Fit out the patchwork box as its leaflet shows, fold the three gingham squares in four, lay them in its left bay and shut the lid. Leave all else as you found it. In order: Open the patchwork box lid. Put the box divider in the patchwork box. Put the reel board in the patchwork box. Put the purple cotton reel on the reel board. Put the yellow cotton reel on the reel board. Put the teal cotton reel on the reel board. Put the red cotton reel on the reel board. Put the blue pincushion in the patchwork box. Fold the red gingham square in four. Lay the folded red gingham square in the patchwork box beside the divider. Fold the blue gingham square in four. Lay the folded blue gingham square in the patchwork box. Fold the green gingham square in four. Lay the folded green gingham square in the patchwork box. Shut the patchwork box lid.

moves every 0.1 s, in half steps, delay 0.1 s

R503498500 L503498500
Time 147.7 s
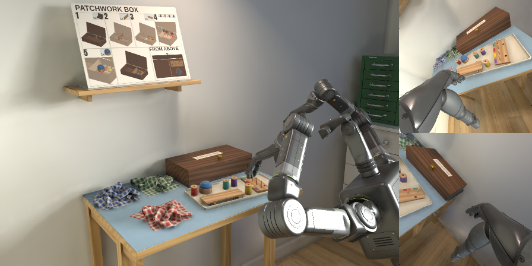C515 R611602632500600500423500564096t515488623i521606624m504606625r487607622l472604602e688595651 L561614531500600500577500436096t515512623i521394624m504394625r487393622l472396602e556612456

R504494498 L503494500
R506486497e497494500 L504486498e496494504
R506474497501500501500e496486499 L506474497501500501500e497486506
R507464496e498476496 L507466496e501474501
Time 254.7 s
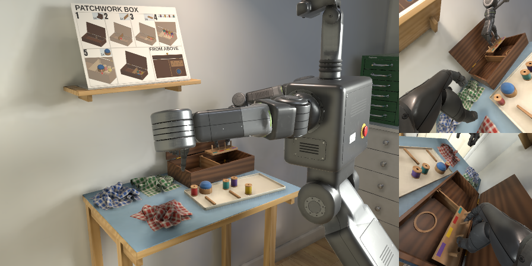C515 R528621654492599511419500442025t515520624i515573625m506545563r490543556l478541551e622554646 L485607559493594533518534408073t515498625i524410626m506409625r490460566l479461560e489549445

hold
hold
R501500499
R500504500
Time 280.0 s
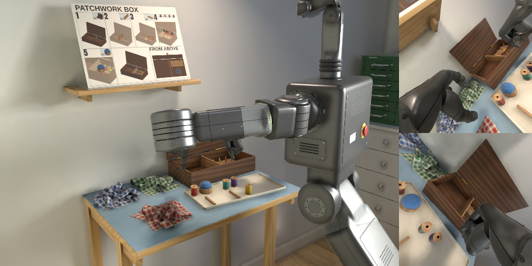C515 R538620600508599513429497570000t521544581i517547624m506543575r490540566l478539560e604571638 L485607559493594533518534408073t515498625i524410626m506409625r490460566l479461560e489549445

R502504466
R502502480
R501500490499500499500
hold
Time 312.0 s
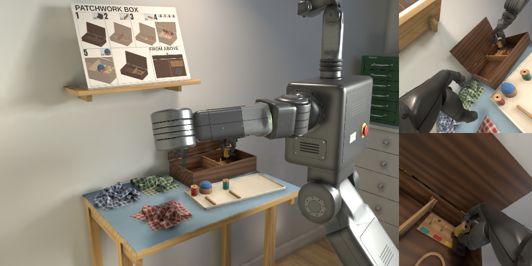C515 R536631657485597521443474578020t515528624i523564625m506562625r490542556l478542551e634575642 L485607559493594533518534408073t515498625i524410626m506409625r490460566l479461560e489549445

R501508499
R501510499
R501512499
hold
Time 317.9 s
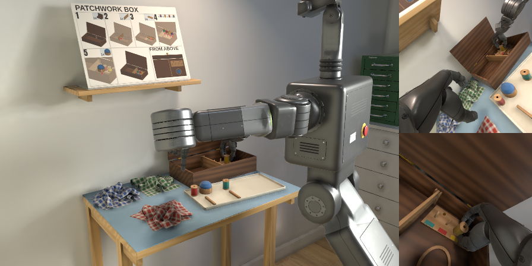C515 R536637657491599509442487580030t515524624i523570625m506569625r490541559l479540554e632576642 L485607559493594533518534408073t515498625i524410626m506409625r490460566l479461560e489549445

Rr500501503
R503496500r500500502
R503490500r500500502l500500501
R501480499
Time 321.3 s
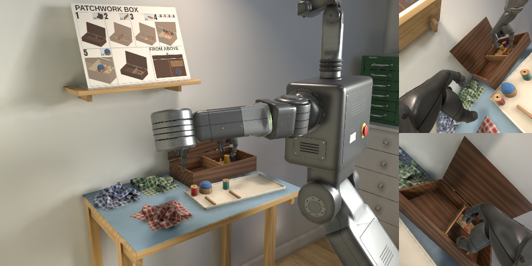C515 R532620621488599511427484567042t515518624i523575625m506575626r490540566l479539559e623574642 L485607559493594533518534408073t515498625i524410626m506409625r490460566l479461560e489549445

R496504434500490500500e466510490
R495508432500490500500
R495510429500488500500
R496514428500488500500
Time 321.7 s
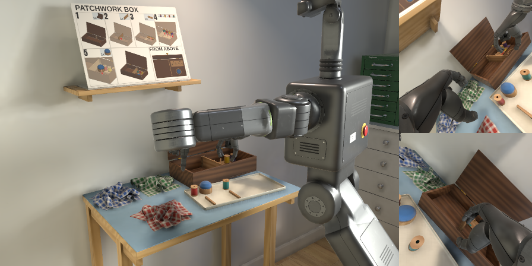C515 R531621607488599510423484561042t515518624i523575625m506575626r490540566l479539559e616576640 L485607559493594533518534408073t515498625i524410626m506409625r490460566l479461560e489549445

R496516434500490503500
R498520441500490503500
R498522449499488501500e477518484
R500524459500490500500e481514488
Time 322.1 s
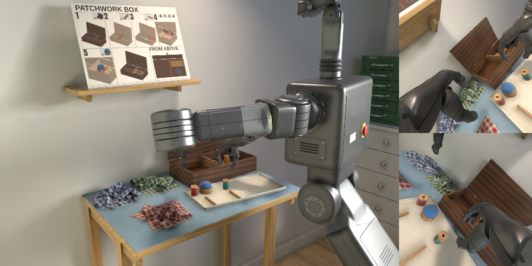C515 R530625593486599509418483555042t515518624i523575625m506575626r490540566l479539559e609582635 L485607559493594533518534408073t515498625i524410626m506409625r490460566l479461560e489549445

R501528473500490500500e491512492
R501530484500492500500
R503536494
R503542500499498501500
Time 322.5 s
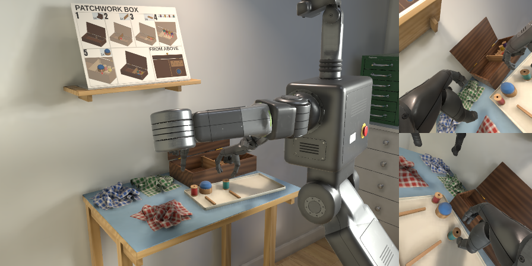C515 R529631586485599508414483549042t515518624i523575625m506575626r490540566l479539559e607585633 L485607559493594533518534408073t515498625i524410626m506409625r490460566l479461560e489549445

R503538503
R503528503
R503518500
R501512499
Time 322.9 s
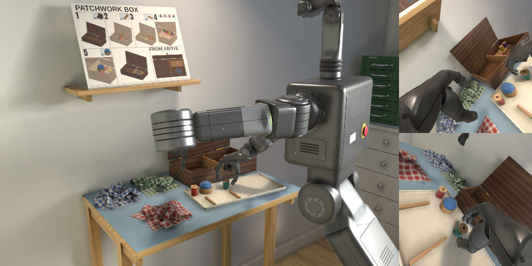C515 R529639586485599508414483548042t515518624i523575625m506575626r490540566l479539559e609589632 L485607559493594533518534408073t515498625i524410626m506409625r490460566l479461560e489549445

hold
hold
Rt500503500i500497500m500497500
Rt500505500i500495500m500494500
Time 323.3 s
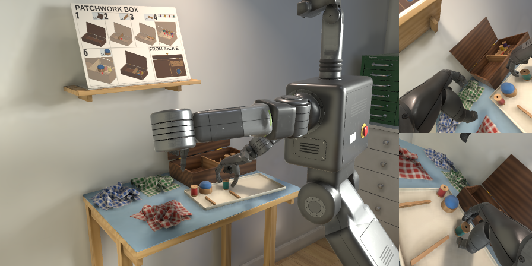C515 R529641586485599508414483548042t515518624i523575625m506575626r490540566l479539559e609590631 L485607559493594534518534408073t515498625i524410626m506409625r490460566l479461560e489549445

hold
Rt500504500i500495500m500494500
Rt500503500i500495500m500494500
Rt500503500i500495500m500494500
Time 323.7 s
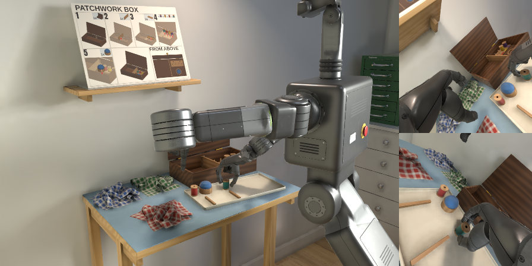C515 R529641586485599508414483548031t515523624i523570625m506569626r490540566l479539559e609590631 L485607559493594534518534408073t515498625i524410626m506409625r490460566l479461560e489549445

Rt500503500i500495500m500494500
Rt500504500i500495500m500494499
Rt500499500i500495500m500499499
Rt500501500i500499500m500498499
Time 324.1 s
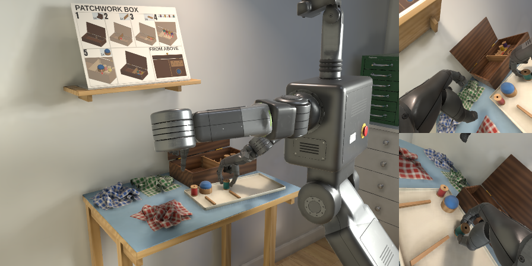C515 R529641586485599508414483548023t515525624i524563626m506562626r490540566l479539559e609590631 L485607559493594534518534408073t515498625i524410626m506409625r490460566l479461560e489549445

Rt500506499i500499499m500497499
Rt501511498i500498499m500495499r500500497l500500498
Rt501509498m500496499
Ri499497499m500495498l501500497
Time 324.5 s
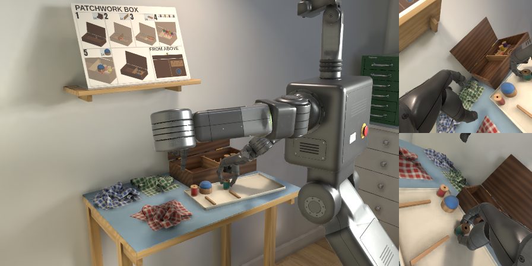C515 R529641586485599508414483548022t515526624i524563625m506562626r490540565l479539559e609590632 L485607559493594534518534408073t515498625i524410626m506409625r490460566l479461560e489549445

Ri499496499r500500497
Rl501501498
Rr500500497l500500498
Rt500509498r499500497l500500498
R501492501l500500498
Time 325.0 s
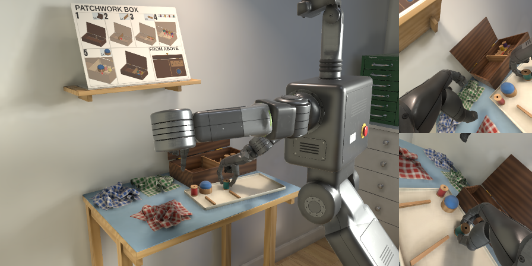C515 R529641586485599508414483548021t516526624i524562625m507562625r491540560l479539555e609590632 L485607559493594534518534408073t515498625i524410626m506409625r490460566l479461560e489549445

R501484501r500501498l500501498
R501468501r500501498l500501498e493482507
R501456501e490476510
R500442503t500510498r500501498l500501499e489470512
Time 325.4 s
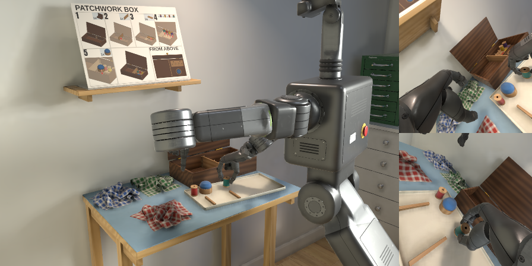C515 R529637586485599508414483548021t516526624i524562625m507562625r490541558l479540552e608588632 L485607559493594534518534408073t515498625i524410626m506409625r490460566l479461560e489549445

R500438506
R497444509500502500500i499496499m499495498r500501499l500501499
R495458514500506500500r499502499
R494470527500510500500
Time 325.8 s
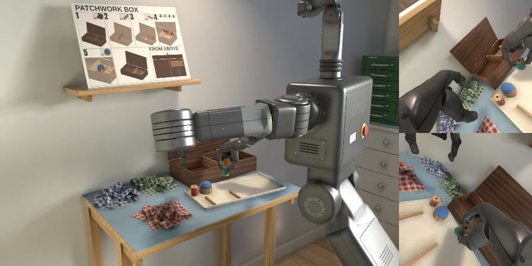C515 R529625588485599508415483549021t515526624i523563625m506562625r490542556l478541551e606582634 L485607559493594534518534408073t515498625i524410626m506409625r490460566l479461560e489549445

R493476543500516500500t500510498i500495499
R492482561500518500500
R494486574500518500500e520478516
R493486584501518501500
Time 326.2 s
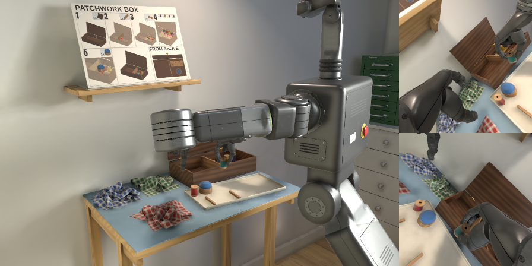C515 R526621598486599509421483558021t515526624i524562625m506562625r490543556l478542551e607580636 L485607559493594534518534408073t515498625i524410626m506409625r490460566l479461560e489549445

R493488584501518501500
R493494581500516500500
R493496578500516500500
R493498578500514500500
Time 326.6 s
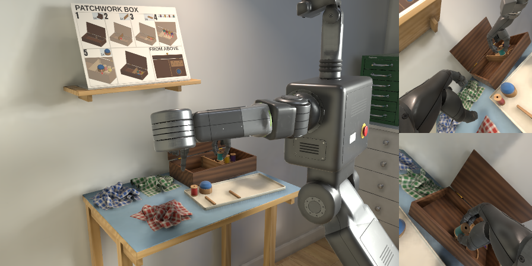C515 R524619615488599511428483568021t515526624i524562625m506562625r490543556l478542551e613576639 L485607559493594533518534408073t515498625i524410626m506409625r490460566l479461560e489549445

R491500580501514501500e517486508
R493504581501512501500e514486508
R493504581501512501500
R492508572500512500500
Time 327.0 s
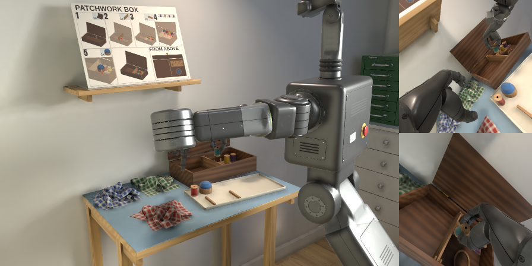C515 R522620632488599513435483574021t515526624i524562625m506562625r490543556l478542551e616573641 L485607559493594534518534408073t515498625i524410626m506409625r490460566l479461560e489549445

R491508563500512500500
R493514546500510500500
R494518527501508501500
R495526514
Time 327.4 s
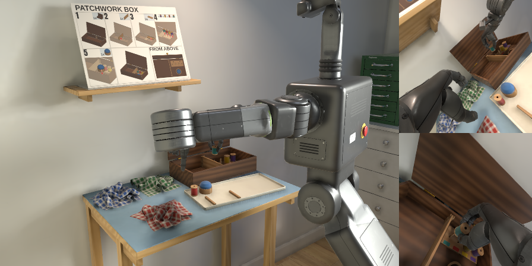C515 R520623645490599513442483579020t515527624i524562626m506561625r490543556l478542551e616574641 L485607559493594533518534408073t515498625i524410626m506409625r490460566l479461560e489549445

R497532506
R500528503
R501518501
hold
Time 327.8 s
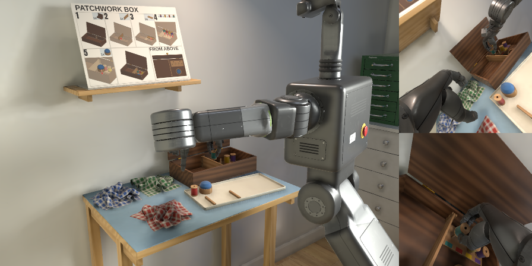C515 R519629646490598514442483580020t515527624i524562626m506561625r490543556l478542551e615577640 L485607559493594533518534408073t515498625i524410626m506409625r490460566l479461560e489549445

R503500500
hold
hold
R501498499497500500500
hold
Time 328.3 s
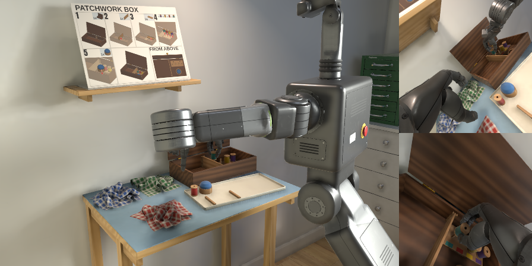C515 R519630646490598514442483580020t515527624i524562626m506561625r490543556l478542551e615577640 L485607559493594533518534408073t515498625i524410626m506409625r490460566l479461560e489549445

R503498500497500497500t501510497i499495498m500496499
R503496500497500497500
R503496500496500496500e496490502
R504498498494500497500e496490502
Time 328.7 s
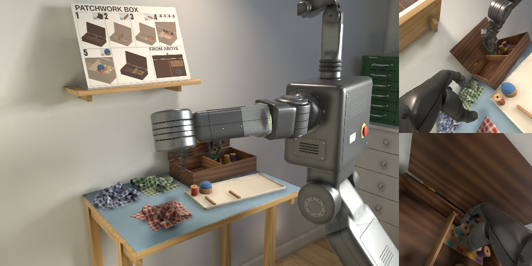C515 R519630646491599511442486580020t515527624i524562625m506562626r490543556l478542551e615577640 L485607559493594533518534408073t515498625i524410626m506409625r490460566l479461560e489549445

hold
R504500498499500499500
R501498499499500499500
hold
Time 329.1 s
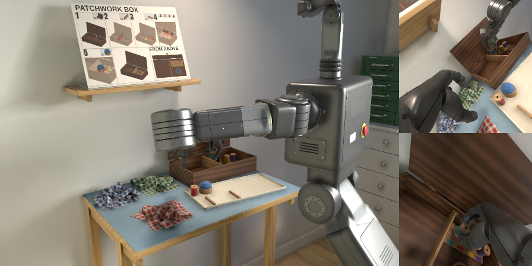C515 R520630646493599509442488581020t515527624i524562625m506562626r490543556l478542551e615576640 L485607559493594533518534408073t515498625i524410626m506409625r490460566l479461560e489549445

hold
R503500500
R503502500
R503504500
R503504500
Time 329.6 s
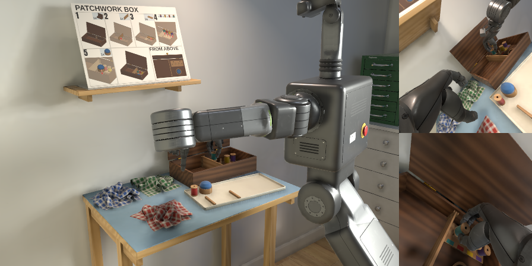C515 R519630646493599509442489581020t515527624i524562625m506562626r490543556l478542551e614576640 L485607559493594533518534408073t515498625i524410626m506409625r490460566l479461560e489549445

R501504499
R501504499
Rt502510498i498494498
R501500501
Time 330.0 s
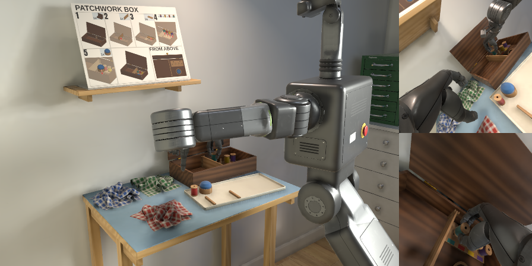C515 R519632646493599509442489581020t515527624i524562625m506562626r490543556l478542551e614576639 L485607559493594533518534408073t515498625i524410626m506409625r490460566l479461560e489549445

hold
hold
hold
R501500499
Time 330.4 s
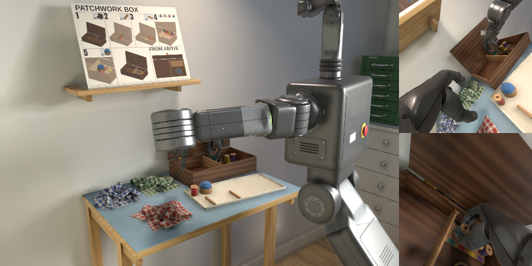C515 R519632646493599509442489581020t516527624i523563625m506561625r490543556l478542551e614576639 L485607559493594533518534408073t515498625i524410626m506409625r490460566l479461560e489549445

R501502499
R501504499
R503504500t500510498m501497499
R503506500
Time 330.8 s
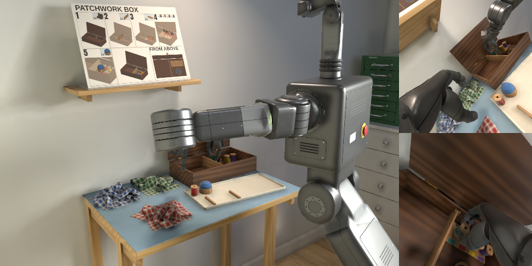C515 R519633646493599509442489581020t516527624i523563625m506561625r490543556l478542551e614577639 L485607559493594533518534408073t515498625i524410626m506409625r490460566l479461560e489549445

R503508500
R501508499
R501506499
R503504500
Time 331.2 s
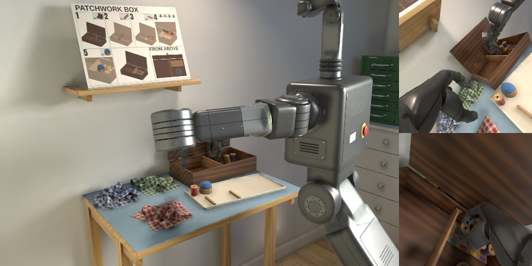C515 R519635646493599509442489581020t516526624i523562625m507561625r490543556l478542551e614578639 L485607559493594533518534408073t515498625i524410626m506409625r490460566l479461560e489549445

R503504500
hold
hold
hold
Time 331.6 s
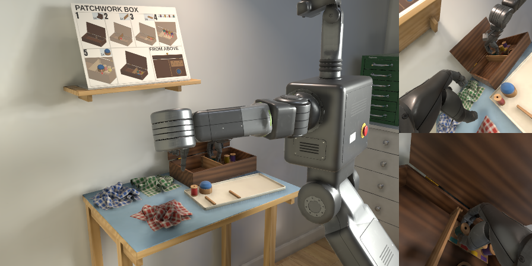C515 R519636646493599509442489581020t516526624i523562625m507561626r490543556l478542551e614578639 L485607559493594533518534408073t515498625i524410626m506409625r490460566l479461560e489549445

R503496497t500505499i500497499m500498499
Rt500501500i500499500m500499500
R503498497t500499500i500501500m500501500
R503498497t500498500i500502500m500502500
Rt500498500i500502500m500502500
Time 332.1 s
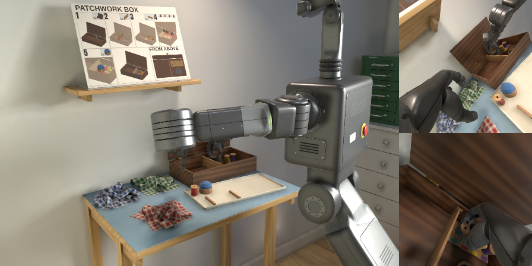C515 R519636646493599509442489581023t516525624i523563625m507562626r490543556l478542551e614578639 L485607559493594533518534408073t515498625i524410626m506409625r490460566l479461560e489549445

R504498498t500497500i500503500m500503500
Ri500503500m500504500
R503498500t500499500m500503500
Rt500501500i500503500m500504500r500498502l500499502
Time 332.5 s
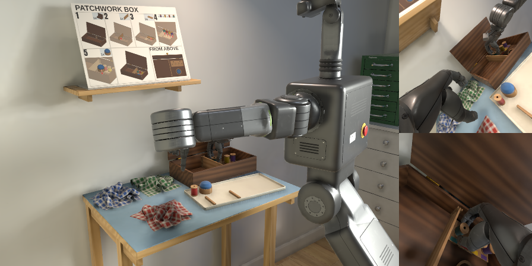C515 R520636645493599509442489581028t515523624i523566625m507565626r490543556l478542551e615578639 L485607559493594533518534408073t515498625i524410626m506409625r490460566l479461560e489549445

Rr500499504l500499503
R501490499r501497505l501497504
R501480499r500499506l501499505
R503470500
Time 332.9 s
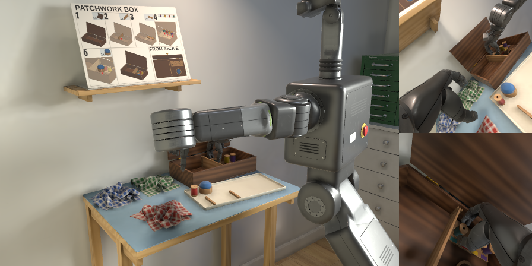C515 R520635645493599509442489581031t515523624i523569625m507570626r490541559l478540554e614578639 L485607559493594533518534408073t515498625i524410626m506409625r490460566l479461560e489549445

R503464500r500500504l500500503
R503462497
R503462491r500500502l500500502
R502464486e497480506
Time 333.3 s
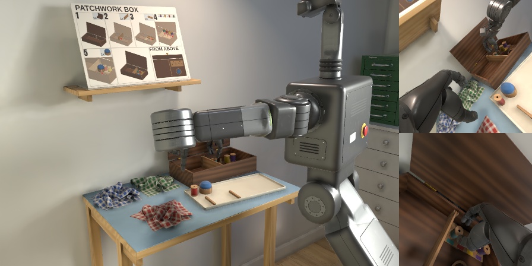C515 R520629645493599509442489581031t516523624i523570625m507570626r490540565l478539558e615576640 L485607559493594533518534408073t515498625i524410626m506409625r490460566l479461560e489549445

R504466481r500500501
R502472483
R502480486
R503488491
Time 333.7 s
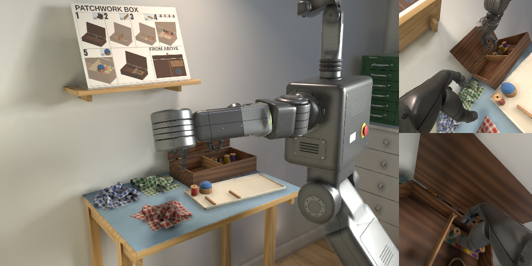C515 R520622642493599509442489581031t516523624i523570625m507570626r490540566l478539559e614573641 L485607559493594533518534408073t515498625i524410626m506409625r490460566l479461560e489549445

hold
hold
hold
R500496497t499495500i500506500m499505499 L498496496
R498496493 L494494489500502500500
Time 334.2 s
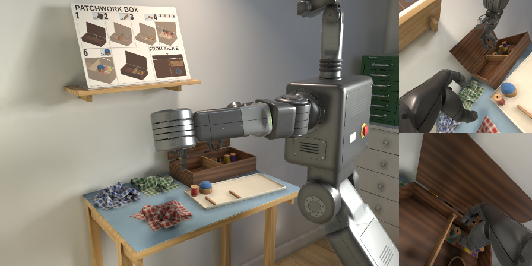C515 R520621641493599509442489581031t516523624i523570625m507570626r490540566l478539559e614572641 L485607559493594533518534408073t515498625i524410626m506409625r490460566l479461560e489549445

R495494485500498500500m500505500 L485490478
R494494475t500498500 L479486472500502500500
R490492466501496501500 L475486468500502500500
R487492461501496501500 L473486467500504500500
